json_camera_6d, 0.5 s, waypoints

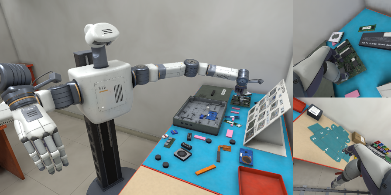R -248 147 492, 5 91 41, 73 25 -64, 96, tips 15 -12 123, 21 106 124, 4 106 125, -13 107 122, -28 104 102. L 666 10 1302, 5 91 41, -49 38 -79, 23, tips 15 -20 125, 15 -73 125, 6 -43 75, -10 -40 66, -21 -39 59. Base. Camera 628, -5 -91 -41
{"right": {"position": [-0.248, 0.147, 0.492], "rotation": [0.682, -0.333, 0.651, 0.730, 0.250, -0.636], "gripper": 0.096, "thumb": [0.015, -0.012, 0.123], "index": [0.021, 0.106, 0.124], "middle": [0.004, 0.106, 0.125], "ring": [-0.013, 0.107, 0.122], "little": [-0.028, 0.104, 0.102]}, "left": {"position": [0.666, 0.010, 1.302], "rotation": [0.872, 0.161, -0.462, -0.487, 0.381, -0.786], "gripper": 0.023, "thumb": [0.015, -0.020, 0.125], "index": [0.015, -0.073, 0.125], "middle": [0.006, -0.043, 0.075], "ring": [-0.010, -0.040, 0.066], "little": [-0.021, -0.039, 0.059]}, "base": [0.000, 0.000, 0.000]}

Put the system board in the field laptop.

{"right": {"position": [-0.248, 0.147, 0.492], "rotation": [0.682, -0.333, 0.651, 0.730, 0.250, -0.636], "gripper": 0.096, "thumb": [0.015, -0.012, 0.123], "index": [0.021, 0.106, 0.124], "middle": [0.004, 0.106, 0.125], "ring": [-0.013, 0.107, 0.122], "little": [-0.028, 0.104, 0.102]}, "left": {"position": [0.673, 0.033, 1.310], "rotation": [0.872, 0.161, -0.462, -0.487, 0.382, -0.786], "gripper": 0.023, "thumb": [0.015, -0.021, 0.125], "index": [0.015, -0.073, 0.125], "middle": [0.006, -0.043, 0.075], "ring": [-0.010, -0.040, 0.066], "little": [-0.021, -0.039, 0.059]}, "base": [0.000, 0.000, 0.000]}
